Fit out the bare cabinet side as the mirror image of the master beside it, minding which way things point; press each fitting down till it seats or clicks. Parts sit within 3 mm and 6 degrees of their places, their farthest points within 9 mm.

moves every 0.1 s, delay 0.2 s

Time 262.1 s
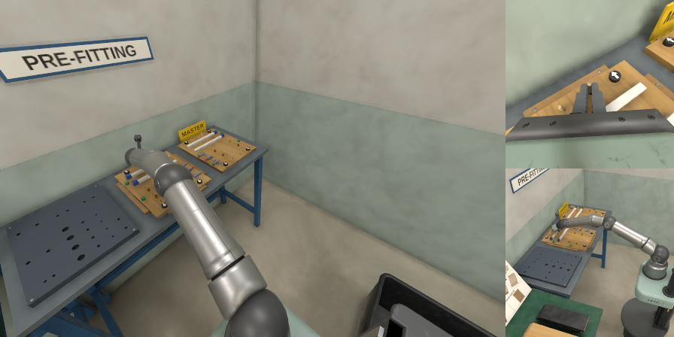C539 R365647452470558576593500536006e445590346

R500505500499500499500
R500506499
R500506499
hold
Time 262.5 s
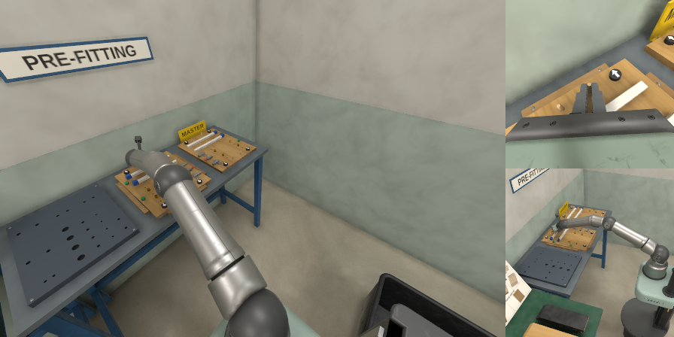C539 R365648452471558576593500536006e445591347

hold
hold
R500508499498500499500
R500513499
R500517499498500499500
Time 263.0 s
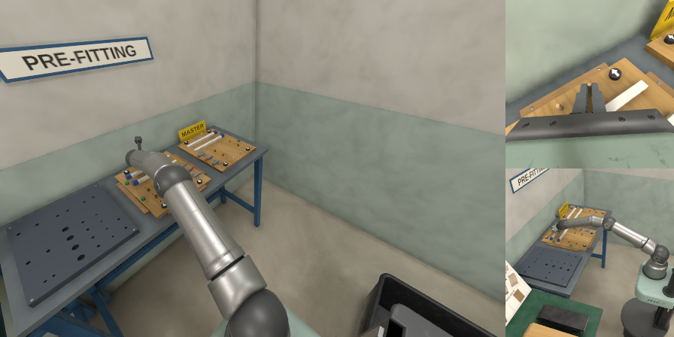C539 R365648452471558576593500536006e445592347

R500520498
R500519498
hold
hold
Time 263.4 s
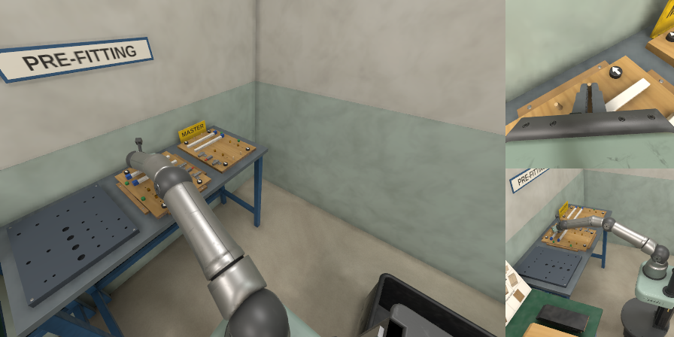C539 R364650452471557576593500536006e444592347

R500509499497500499500
R500504499498500500500
R500501499499500500500
R500500499500500500510
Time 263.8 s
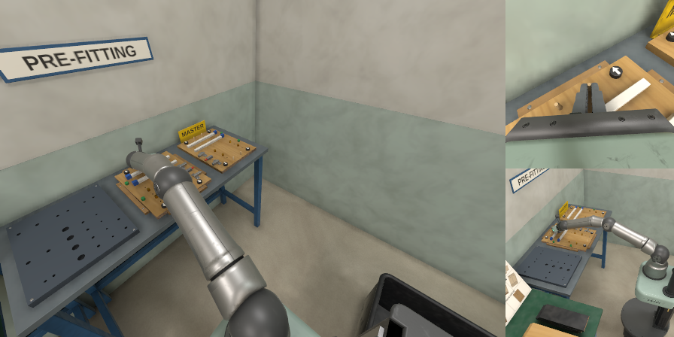C539 R365650452471558576593500536006e445592346

R500500499500500500508
hold
hold
R500498501
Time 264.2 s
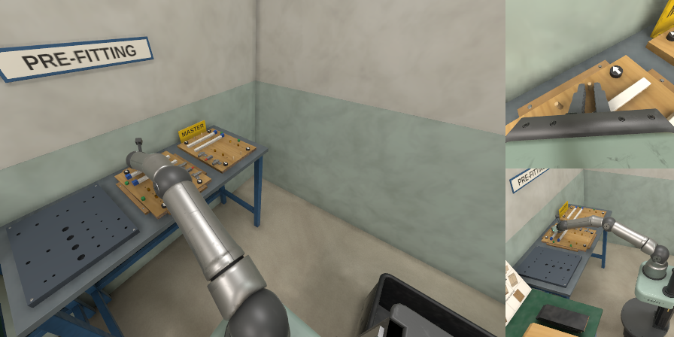C539 R365650451471557576593500536014e445591346

R500488501
R498478497499499500500
R488479484498496499500
R477488470497493498519
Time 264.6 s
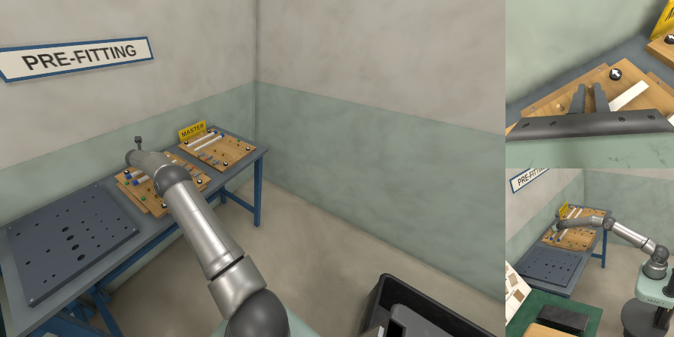C539 R365647451471558576593500536014e445591346

R467495459497490498500
R465501455496489498500
R470505462497491498500e496496495
R481507475498494499500e497500498
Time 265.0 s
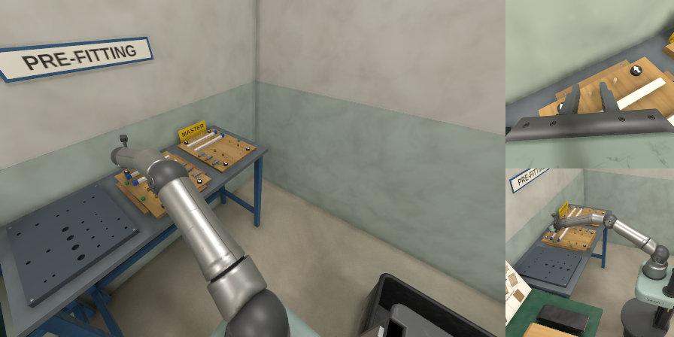C539 R353642437463562570588500547033e444584343

R491506488498497500500
R496505496
R499503500500499500500
hold
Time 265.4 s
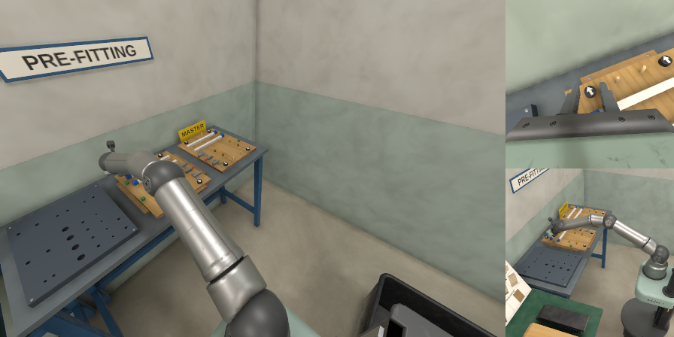C539 R346644428459564565585500553033e443583341

hold
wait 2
R499503501
R498507503
R498510503
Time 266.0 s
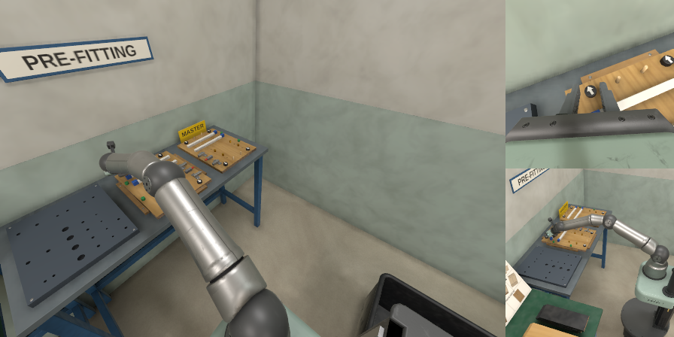C539 R346645428459564565584500554033e443583341

R498509503
R498507503
R498506502
R499503501
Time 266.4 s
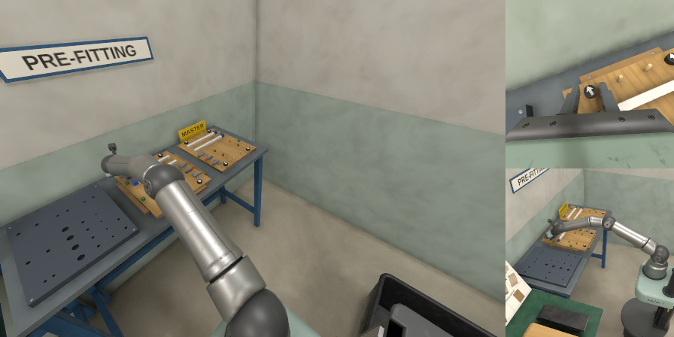C539 R345649429459564565584500554033e441588342

R500502501
hold
R500501500500500500467
hold
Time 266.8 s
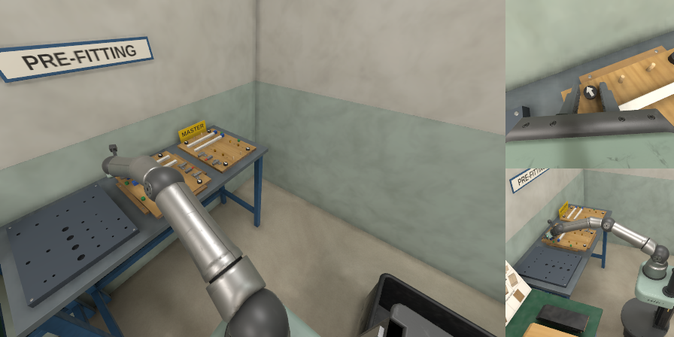C539 R345650430459564565584500554033e441589342

hold
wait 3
R500500500500502500500
R500500500500505500500
R500500500500507500500
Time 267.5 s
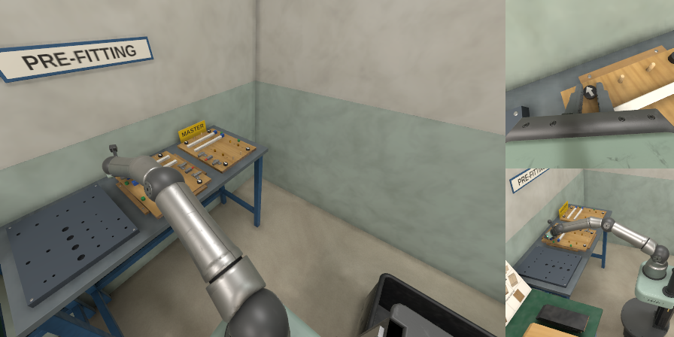C539 R345650430459564565584500554022e441589342

R500500500500508500500
R500500500500508500500
R500500500500507500500
R500500500500506500500
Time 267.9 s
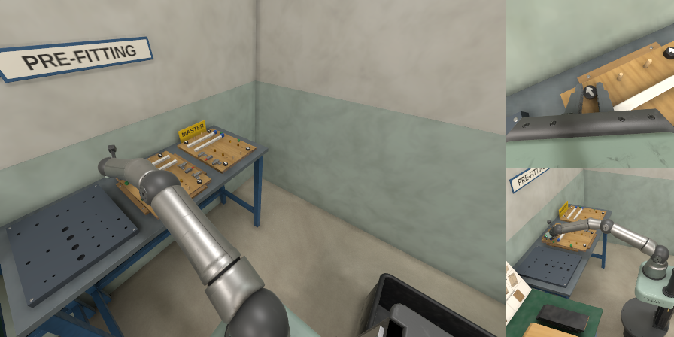C539 R345650430465564568589500546022e438591340

R500500500500504500500
hold
hold
R500504500499501500500
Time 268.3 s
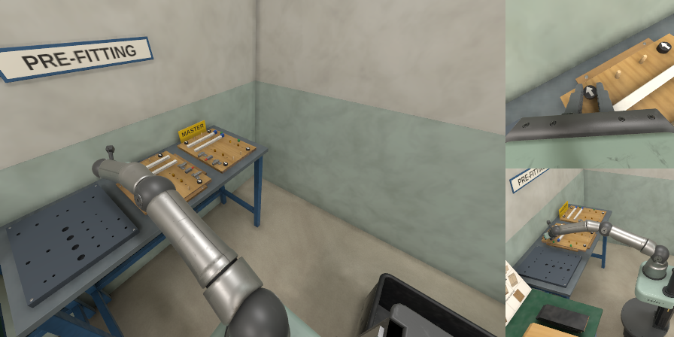C539 R345650430471564571593500538022e435594338

R500507499498501499500
R501511499498500499500
R501515499497500499500
R501518499497500498500
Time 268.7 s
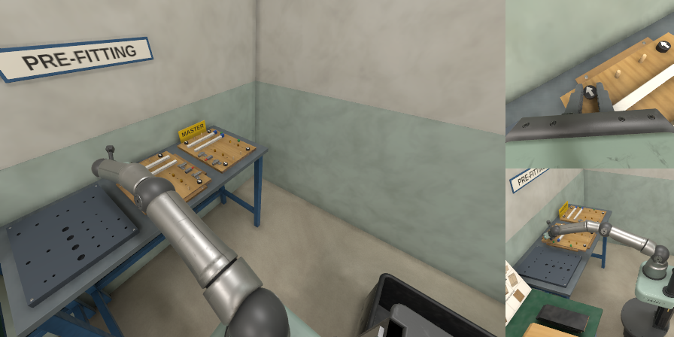C539 R345650430471564571593500537022e434595338

R501521498
hold
R501522498
hold
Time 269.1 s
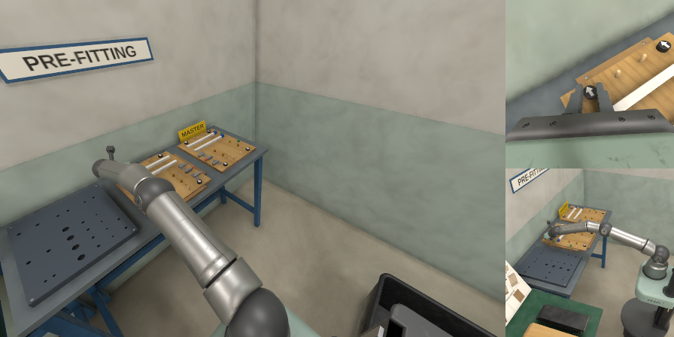C539 R344650431471564571593500537022e434595339

hold
R501513499498500498500
R500505500499500499500
R500502500
R500500500500500500510
R500500500500500500508
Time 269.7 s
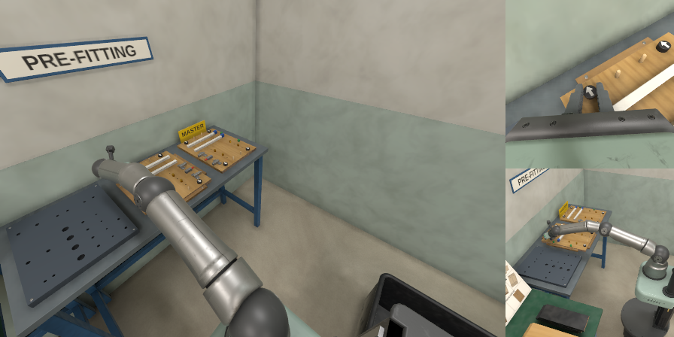C539 R345650430471564571593500537022e435594338

hold
hold
R500499500
R500493500
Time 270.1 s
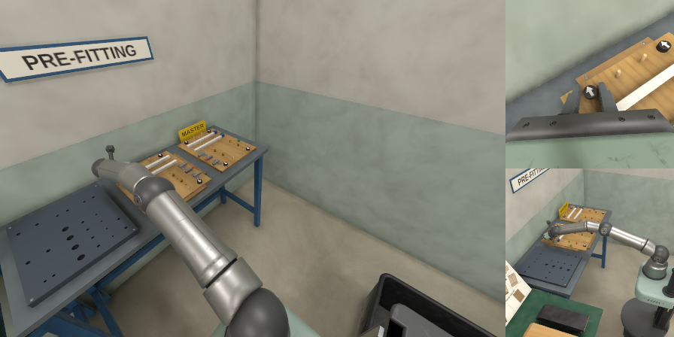C539 R345650430471564571593500537030e435594338

R501485499500501500500
R508478493498505500500
R516476486496510500540
R526473480494516500500
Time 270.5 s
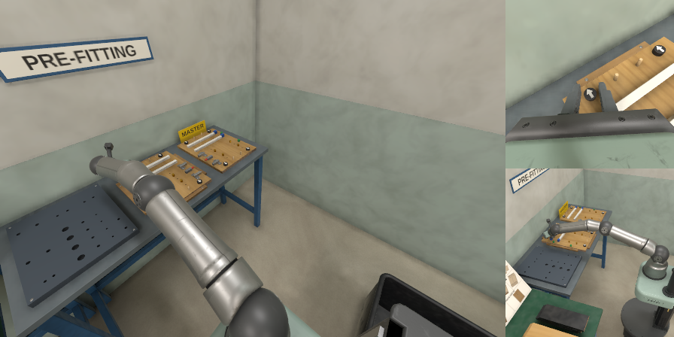C539 R346644429474565571594501534030e436590337

R532473475492520500500
R535473472493523500500
R536475471494524500500
R536476470494524499500
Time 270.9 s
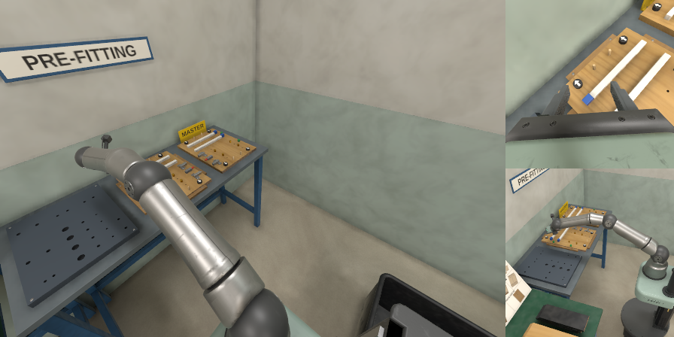C539 R359632419493572569600503507070e439573331

R537476471495525499500e507479489
R536479472496525499500
R534482473497523498500
R526489478499518498500
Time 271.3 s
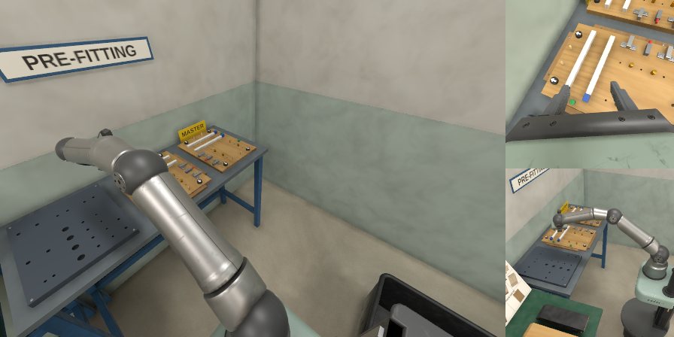C539 R375622406517576562595503470070e442563325

R518497486500513498500
R509502493499507499500
R503503497
hold
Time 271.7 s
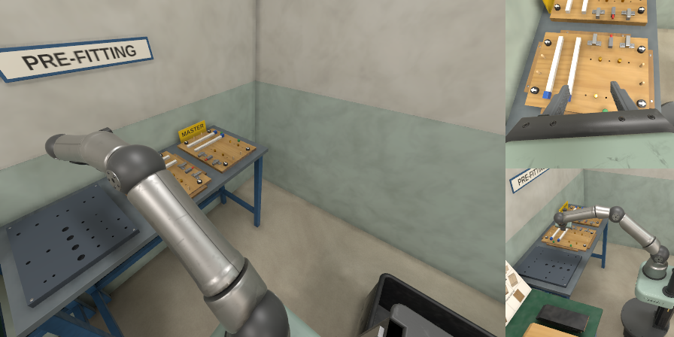C539 R383619399530576557588500453070e443559322

hold
hold
hold
hold
